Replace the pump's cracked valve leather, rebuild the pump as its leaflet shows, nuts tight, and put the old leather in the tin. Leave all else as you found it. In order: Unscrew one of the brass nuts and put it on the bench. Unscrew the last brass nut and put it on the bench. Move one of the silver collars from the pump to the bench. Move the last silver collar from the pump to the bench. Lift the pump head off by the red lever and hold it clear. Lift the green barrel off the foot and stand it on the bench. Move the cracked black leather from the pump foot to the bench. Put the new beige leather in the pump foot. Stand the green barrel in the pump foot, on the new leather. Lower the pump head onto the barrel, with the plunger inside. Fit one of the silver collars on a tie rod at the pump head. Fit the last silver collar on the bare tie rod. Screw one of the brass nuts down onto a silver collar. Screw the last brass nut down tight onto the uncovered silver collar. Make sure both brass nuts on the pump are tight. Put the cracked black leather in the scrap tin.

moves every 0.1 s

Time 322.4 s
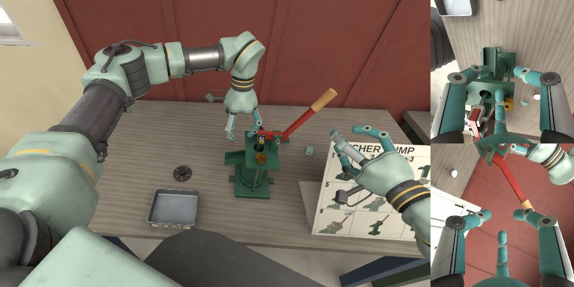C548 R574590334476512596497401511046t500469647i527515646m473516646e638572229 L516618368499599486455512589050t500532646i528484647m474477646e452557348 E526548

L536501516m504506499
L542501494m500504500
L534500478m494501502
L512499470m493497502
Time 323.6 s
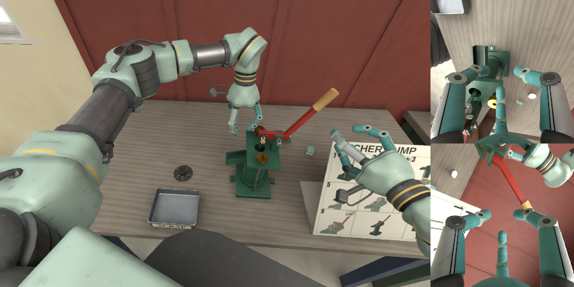C548 R575590334476512596497401512046t500469647i527515646m473516646e639572228 L521618373500599486455513588042t500531646i528484647m481486644e460557347 E526548

L534496487499495495500t500494498i492505497m499503500
L524494482499492492500t500490497i486508495m508505497
L518493482498492491500t500487496i484510494m514505495
L510495487498494493500t500490497i487507495m514503495
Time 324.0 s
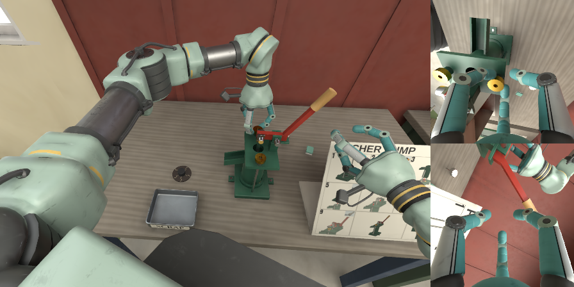C548 R574590333476512596497401511046t500469647i527515646m473516646e637572227 L530617369507599485449517584024t500521644i517492643m480496643e461559346 E526548

L505496491t500507503i508493504m494488504
Li510490505m492483505
Li511488505m492481505
Li505494502m496491502
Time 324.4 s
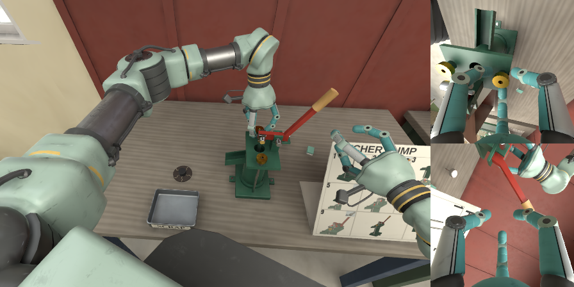C548 R574590333476512596497401511046t500469647i527515646m473516646e638572227 L532617367511598484447520583041t500527646i526486647m474484647e462560346 E526548

Li500499499m501500500
Li497501499m502504499
L497500500
L497500500
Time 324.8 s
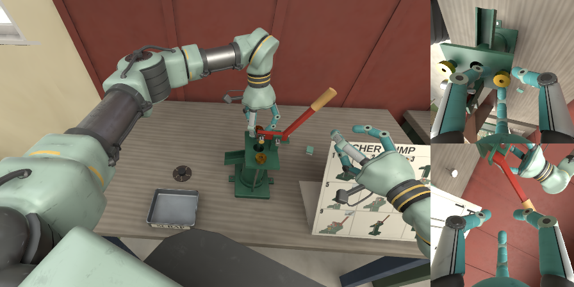C548 R574590333476512596497401511046t500469647i527515646m473516646e638572228 L532617368511598484447520583042t500528647i525485647m475485647e462560346 E526548

L498500500
hold
hold
hold
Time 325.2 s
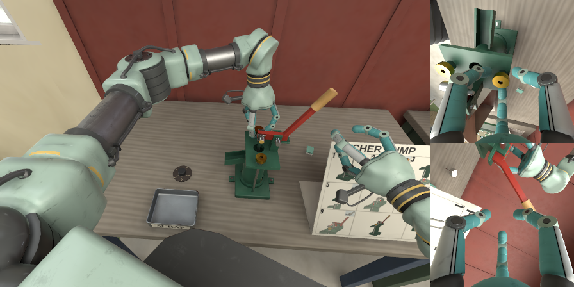C548 R574590333476512596497401511046t500469647i527515646m473516646e638572228 L532617368511598484447520583041t500528647i525485647m475486647e461560346 E526548

hold
Lt500495500i495503500m507504500
Lm509505500
Lt500495500i495503500m504503500
Lt500495500i495503500m505503500
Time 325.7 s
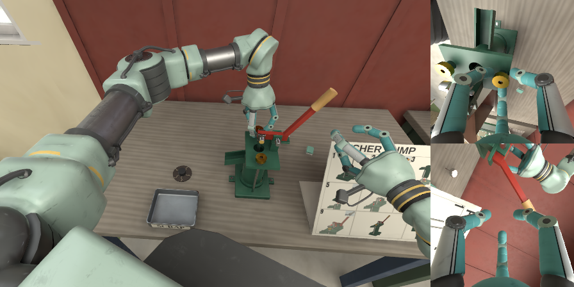C548 R574590333476512596497401511046t500469647i527515646m473516646e638572228 L532617368511598484447520583030t500523647i520488647m480489647e462560346 E526548

Lt500495500i496503500m500500499
Lt500496498i493504497m508505496
Lt500490495i484509491m518510491
Lt500487493i481511488m522512488
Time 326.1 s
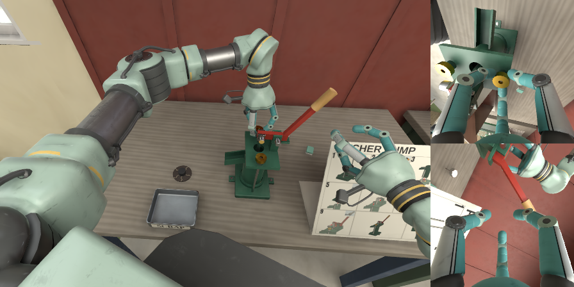C548 R574590333476512596497401511046t500469647i527515646m473516646e638572228 L532617368511598484447520583024t500519646i517490646m481490646e461560346 E526548

L498498499501504499500t500487493i481511488m522511488
L498498499501510498500t500485492i479512486m524512486
L498497499502516497500t500484492i477513485m525512485
L498497499502519497500t500483491i476515484m528513483
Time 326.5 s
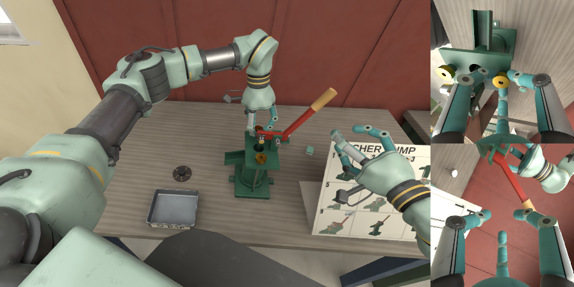C548 R574590333476512596497401511046t500469647i527515646m473516646e638572228 L532617368511598484455520587022t500518645i516490646m482492646e461560346 E526548

L498497499503520497500
L498497499502521497500m528512483
L498497499502521496500
L498497499502521496500
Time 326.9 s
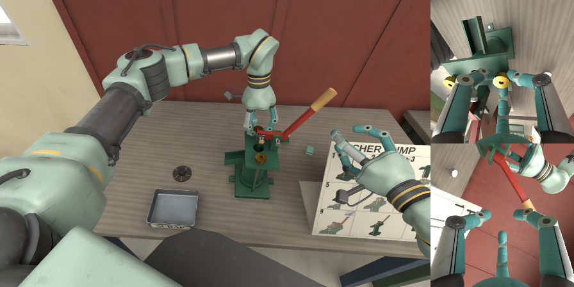C548 R574590333476512596497401511046t500469647i527515646m473516646e637572228 L532617368511598483478519596022t500518645i516490646m482492646e461559346 E526548

L498497499503520496500
L498497499503520496500i477516484m529511482
L498497499502517497500
hold
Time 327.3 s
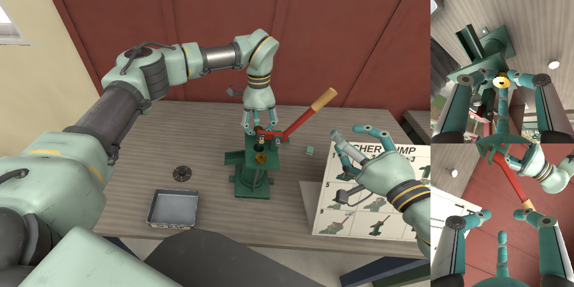C548 R574590333476512596497401511046t500469647i527515646m473516646e638572228 L532617367511598484499516599022t500518645i516490645m481492646e461558346 E526548

Li478516485m530510482
hold
hold
L498497499499493500500t500491496i488509494m516506493
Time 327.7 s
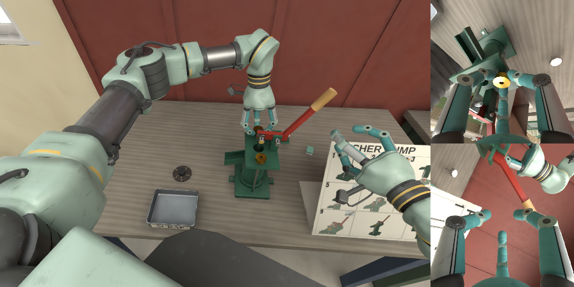C548 R574590333476512596497401511046t500469647i527515646m473516646e637572228 L532617368510598484505516599022t500518645i516490645m481492646e461558346 E526548

L498497499499486502500t500499500i499500500m500501500
L498497499498480503500t500501500i501499500m499500500
L498498499498479504500i499499499m500501499
L499499499499481505500t500501499i500499499m500500499
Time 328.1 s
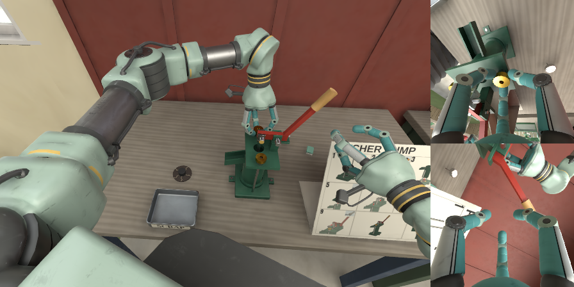C548 R574590333476512596497401511046t500469647i527515646m473516646e638572228 L532617368511598484486518598026t500521646i518489646m479491647e462558346 E526548

L499499499500483506500t500502499i501499499m499499499
L499500499500485508500t500511500i509495500m492494499
L499501499501486508500t500511501i511494501m491492500
L499502498501487509500t500508501i508496501m493494500
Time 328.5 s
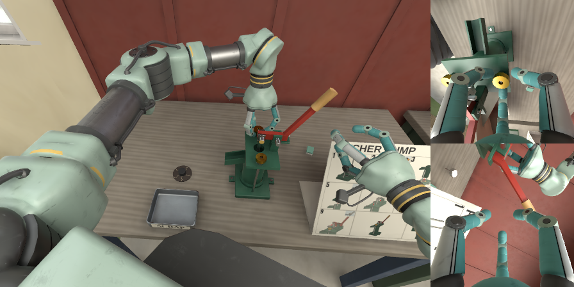C548 R574590333476512596497401511046t500469647i527515646m473516646e638572228 L532617368505599485467516593041t500529645i524486645m474487646e465557346 E526548

L496502497501488508500t500503501i504498501m498497500
L485501491500491506500i501500501
L472500485
L456499486
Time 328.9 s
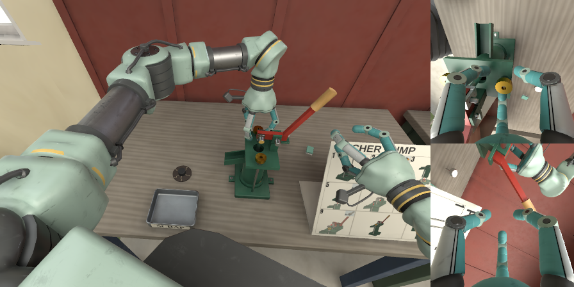C548 R574590333476512596497401511046t500469647i527515646m473516646e637572228 L528618366499599486455512588050t500532646i528484647m470483646e462557346 E526548

L450499495m503501500
L460499516500500500500
L481499533m506508499
L513500530m503507499
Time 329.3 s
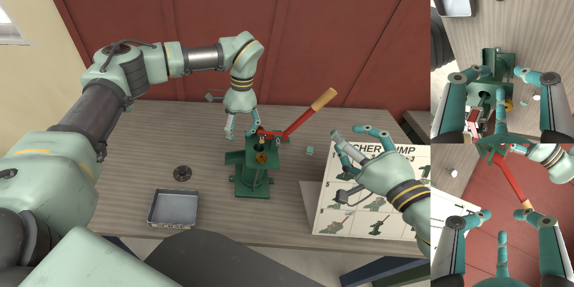C548 R574590333476512596497401511046t500469647i527515646m473516646e638572228 L516618369500599486455512588048t500532646i528484647m474482646e452557347 E526548

L537500515m500505500
L543499493m499500500
L535498480t500496500i497502500m500499501
L520496480500497497500t500495499i493504498m507501499
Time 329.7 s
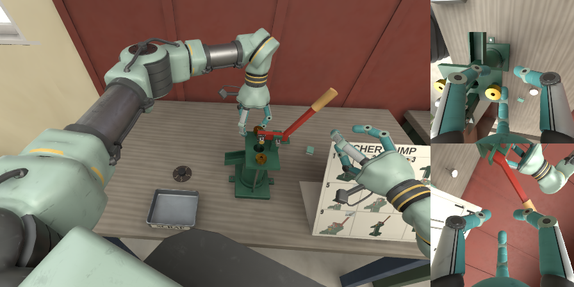C549 R574590333476512596497401512046t500469647i527515646m473516646e637572227 L526619371499599486455512588045t500532646i528484647m474489646e464556345 E526548

L511495486499495494500t500487496i483510493m518504494e500512499
L505494495498492491500t500481492i475514487m528511486e493514500
L504494498497492491500t500502501i504498502m500496500
L502494499t500509504i511493505
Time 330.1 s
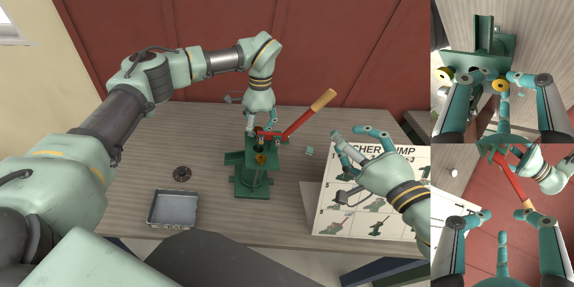C548 R574591333476512596497401511046t500469647i527515646m473516646e637572227 L531619367507598484449517584023t500517642i517493643m477494645e462560346 E526548

L501494499499497496500t500513505i511490505m497489502
Lt500505502i506495502
Li501499500m500498500
hold
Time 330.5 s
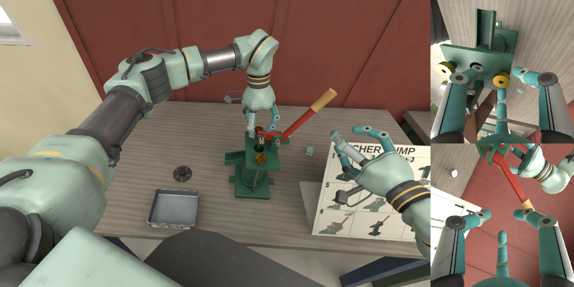C548 R574591333476512596497401511046t500469647i527515646m473516646e638573228 L532617368511598484448520583043t500529647i526485647m475484647e462561346 E526548

hold
Li499501500m500501500
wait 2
L499498498
L500498498
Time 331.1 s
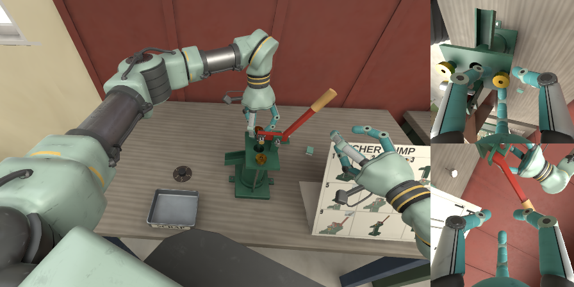C548 R574591333476512596497401511046t500469647i527515646m473516646e638573228 L532617368511598484448520583041t500529647i525486647m475486646e462561346 E526548

hold
hold
hold
Lt500495500i496502500m503502500
Lt500494500i495503500m509505500
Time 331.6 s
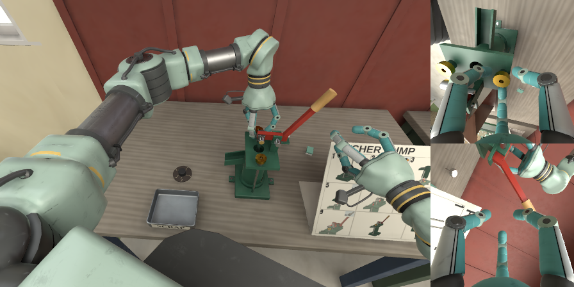C548 R574591333476512596497401511046t500469647i527515646m473516646e638572228 L532617368511598484448520583040t500528647i524486647m475486646e462561346 E526548

Lt500494500i495503500
Lt500494500i495503500m504502500
Lt500497500i497501500
Lt500495497i493504496m507504496
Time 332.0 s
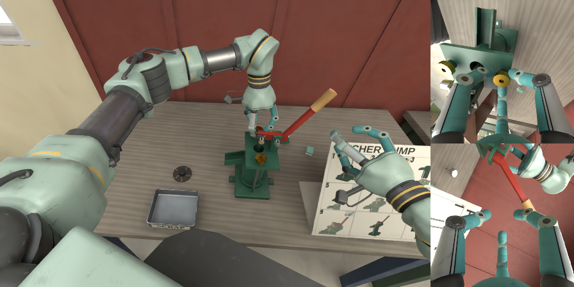C548 R574591333476512596497401511046t500469647i527515646m473516646e638572228 L532617368511598484448520583027t500521647i519489647m481489647e462561346 E526548

Lt500489494i485509491m516509491
Lt500485492i481511488m520512488
L498498499500501500500i482511490
L498498499501507499500
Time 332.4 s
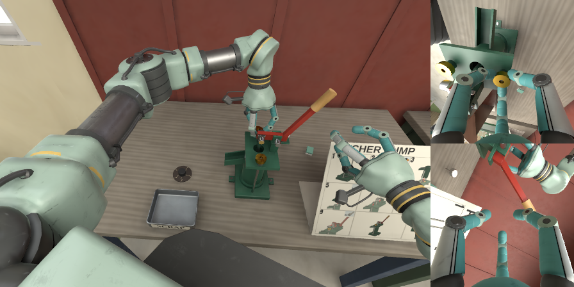C548 R574591333476512596497401511046t500469647i527515646m473516646e637572228 L532617367511598484448520583023t500519645i517489645m483490645e462561346 E526548

L498497499502513497500
L498497499502518496500t500486493i482512489m520512488
L498497499502520496500i483512490m520511489
L499498499502520497500t500484492i481514488m523512487
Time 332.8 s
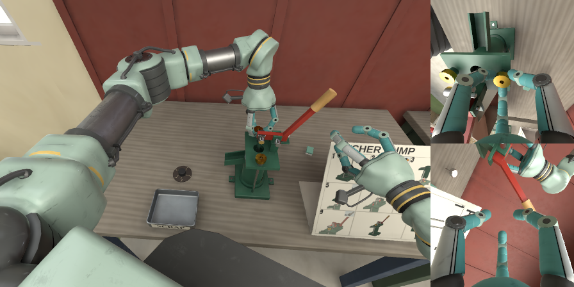C548 R574591333476512596497401511046t500469647i527515646m473516646e638572228 L532617367511598484461519590023t500519645i516489645m482491646e461560346 E526548

L499498499503521497500t500482491i479515486m526513484
L499498499503521496500t500481490i478516485m528514483
L499497499502521496500
L498497499502520496500m527513483
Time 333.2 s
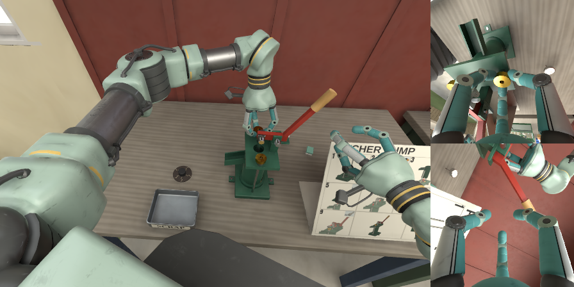C548 R574591333476512596497401511046t500469647i527515646m473516646e638572228 L532617367511598484488517598022t500519645i516489645m483491646e461559346 E526548

L498498499502519496500
L498498499502513497500
Li479517486
hold
